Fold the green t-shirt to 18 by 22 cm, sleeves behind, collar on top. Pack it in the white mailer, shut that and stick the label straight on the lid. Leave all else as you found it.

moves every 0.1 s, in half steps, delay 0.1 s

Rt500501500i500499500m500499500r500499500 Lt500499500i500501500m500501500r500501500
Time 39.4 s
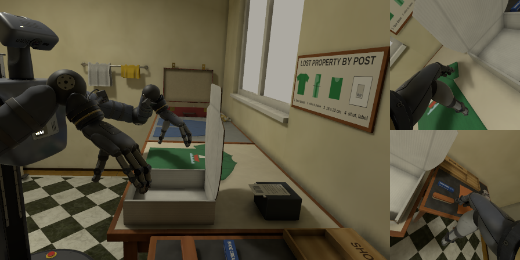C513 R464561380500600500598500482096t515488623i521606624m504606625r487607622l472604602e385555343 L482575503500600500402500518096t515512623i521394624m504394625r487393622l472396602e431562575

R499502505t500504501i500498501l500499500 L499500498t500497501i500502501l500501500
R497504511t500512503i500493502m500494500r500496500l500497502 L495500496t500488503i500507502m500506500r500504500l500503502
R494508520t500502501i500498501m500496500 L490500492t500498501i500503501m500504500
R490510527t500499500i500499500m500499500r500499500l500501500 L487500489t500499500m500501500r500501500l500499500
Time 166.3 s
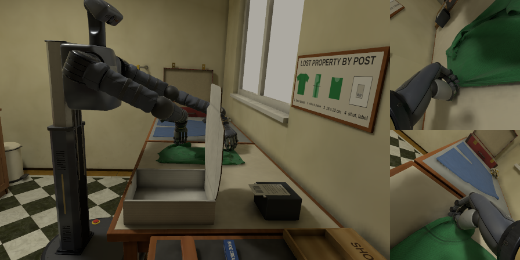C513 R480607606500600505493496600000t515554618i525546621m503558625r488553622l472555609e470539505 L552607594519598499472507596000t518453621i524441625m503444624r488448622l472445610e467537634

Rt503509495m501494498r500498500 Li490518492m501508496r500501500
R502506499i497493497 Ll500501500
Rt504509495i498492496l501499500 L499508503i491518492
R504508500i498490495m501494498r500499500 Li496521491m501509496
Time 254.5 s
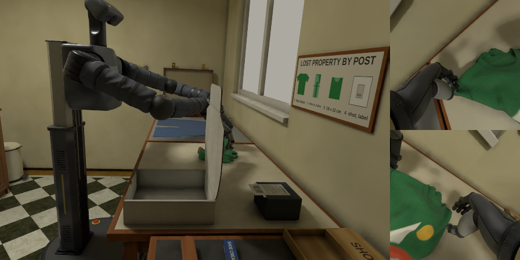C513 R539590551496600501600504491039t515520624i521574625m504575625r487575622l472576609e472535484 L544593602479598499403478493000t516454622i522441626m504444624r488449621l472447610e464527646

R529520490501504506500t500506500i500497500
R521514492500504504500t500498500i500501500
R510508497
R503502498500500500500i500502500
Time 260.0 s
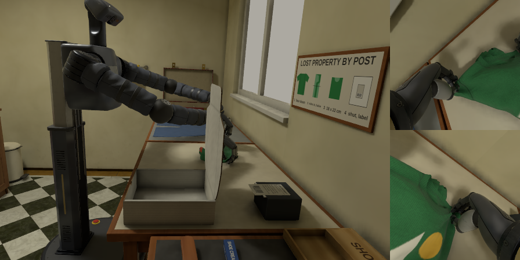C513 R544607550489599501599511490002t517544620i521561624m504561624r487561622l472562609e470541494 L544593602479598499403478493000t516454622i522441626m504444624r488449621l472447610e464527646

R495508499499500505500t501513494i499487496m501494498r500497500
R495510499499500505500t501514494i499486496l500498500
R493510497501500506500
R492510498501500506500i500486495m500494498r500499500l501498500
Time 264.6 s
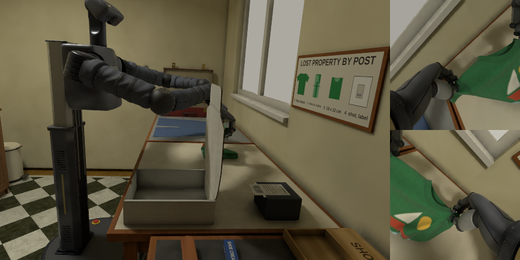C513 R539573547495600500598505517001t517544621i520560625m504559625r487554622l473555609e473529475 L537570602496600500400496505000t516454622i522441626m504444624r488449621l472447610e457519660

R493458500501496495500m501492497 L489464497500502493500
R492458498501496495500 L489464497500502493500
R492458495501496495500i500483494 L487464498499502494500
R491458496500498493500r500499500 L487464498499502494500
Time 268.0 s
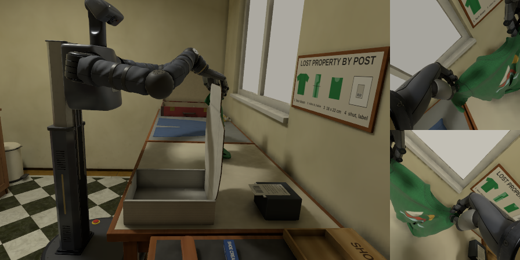C513 R530527545523597506594477524000t518544622i522560626m504558625r487552622l473553609e472514463 L525527600524597498403524510000t516454622i522441626m504444624r488449621l472447610e448507670

R514458501503500493500 L514460501500500493500
R516458500503500493500 L517460501500500493500
R518462499500500493500 L519462500499500494500
R521464499500500493500e503480505 L522464501499500494500
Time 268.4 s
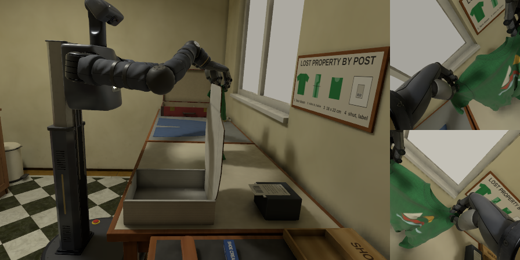C513 R533518545528596507593472523000t518544622i522560626m503558625r487552622l473553609e473510464 L529518600528596497405529510000t516454622i522441626m504444624r488449621l472447610e450504669

R522466501502500492500e503478505 L522468501500500493500
R522470501503500493500 L522470501499500491500
R522474501503500493500 L522474501498500492500e506490494
R523474500502500492500 L525474503499500494500
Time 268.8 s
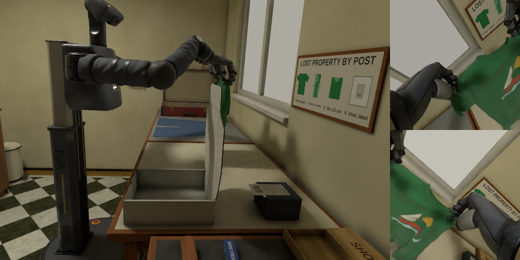C513 R539511545533594509591466523000t518544622i522560626m503558626r487552622l473553609e474505465 L535511600534594496407534510000t516454622i522441626m504444624r488449621l472447610e452502667

R525476499502500492500 L527476502500500493500
R528476500500500493500 L529478501500500493500
R532476499501500495500 L531478500499500494500
R535478500503500493500 L532478502499500494500
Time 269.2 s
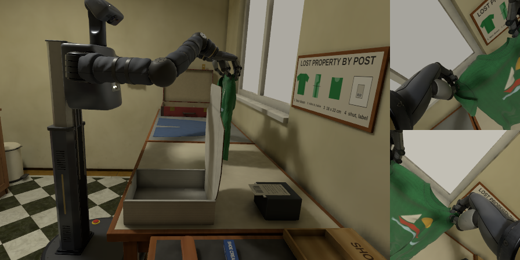C513 R545505545538592509589461522000t518544622i522560626m503558626r487552622l473553609e475503467 L541506601538592496408538510000t516454622i522441626m504444624r488449621l472447610e454500665

R536482502502500492500 L534480503500500493500
R538482501502500492500 L539482502500500493500
R539482500503500493500 L542482503498500492500
R540484501501500495500 L540484501498500492500
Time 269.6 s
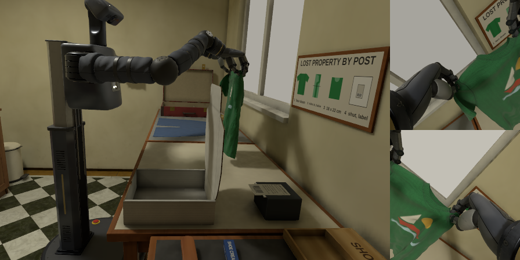C513 R553502545542590511588457522000t518544622i522560626m503558626r488552622l473553609e475503469 L549502601542591496410542510000t516454622i522441626m504444624r488449621l472447610e457500662

R538488501501500495500 L537488503499500494500
R533490501501500495500 L533492501501500495500
R526492501501500495500 L526494501
R518496499 L517496501500500496500e502494496
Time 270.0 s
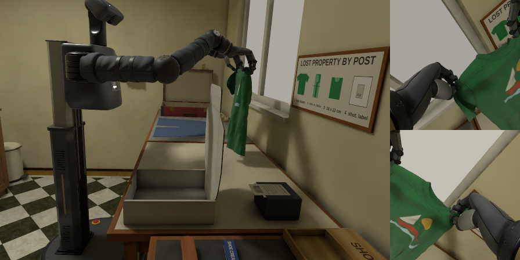C513 R562499546545588512586453522000t518544622i522560626m503558626r487552622l473553609e477501474 L558499601546589495412546510000t516454622i522441626m504444624r488449621l472447610e460500658

R509498499 L508496502
hold
hold
hold
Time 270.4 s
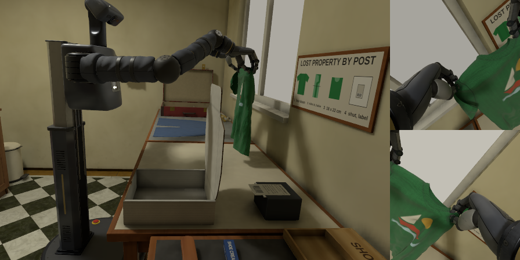C513 R563499546546588512586453521000t518544622i522560626m503558626r487552622l473553609e477501475 L559499602547588495413548509000t516454622i522441626m504444624r488449621l472447610e460499658

hold
hold
hold
hold
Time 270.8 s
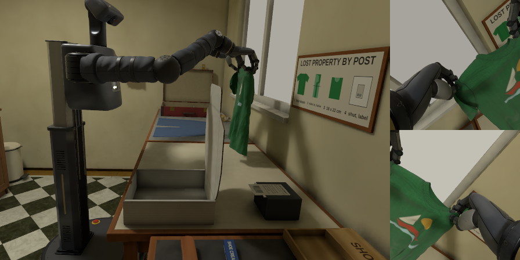C513 R563499546546588512586453521000t518544622i522560626m503558626r487552622l473553609e477501474 L559499602547588495413548509000t516454622i522441626m504444624r488449621l472447610e460499658

hold
hold
hold
hold
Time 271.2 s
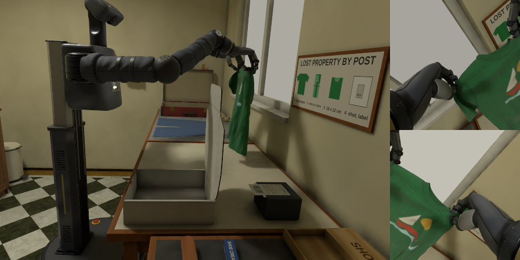C513 R563499546546588512586453521000t518544622i522560626m503558626r488552622l473553609e477501474 L559499602547588495413548509000t516454622i522441626m504444624r488449621l472447610e460499658

hold
hold
hold
hold
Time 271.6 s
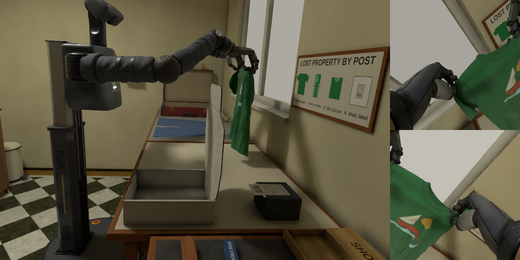C513 R563499546546588512586453521000t518544622i522560626m503558626r487552622l473553609e477501474 L559499602547588495413548509000t516454622i522441626m504444624r488449621l472447610e460499658

hold
hold
hold
hold
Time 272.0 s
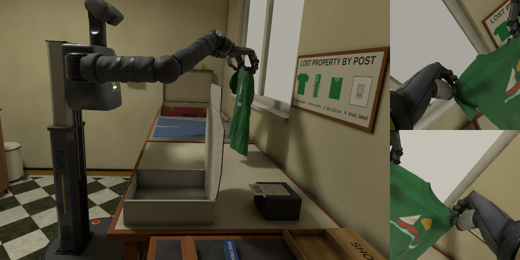C513 R563499546546588512586453521000t518544622i522560626m503558626r487552622l473553609e477501474 L559499602547588495413548509000t516454622i522441626m504444624r488449621l472447610e460499658

hold
hold
hold
hold
hold
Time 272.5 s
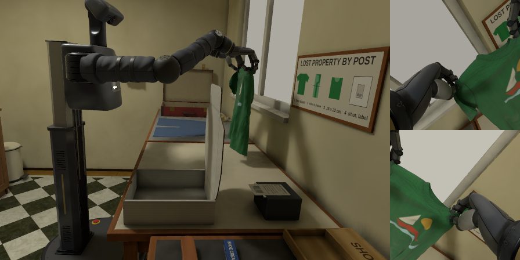C513 R563499546546588512586453521000t518544622i522560626m503558626r487552622l473553609e477501474 L559499602547588495413548509000t516454622i522441626m504444624r488449621l472447610e460499658

hold
hold
R509508499 L509508499
R518518499 L518518499501500502500
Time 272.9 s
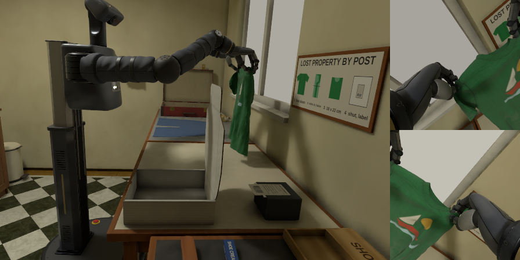C513 R563499546546588512585453521000t518544622i522560626m503558626r488552622l473553609e477502475 L559499602547588495413548509000t516454622i522441626m504444624r488449621l472447610e460499658

R522532498 L522532498
R520540495498502501500e500512500 L520540498
R501544495 L500542496499498503500
R477542493499500503500 L477542493500498504500
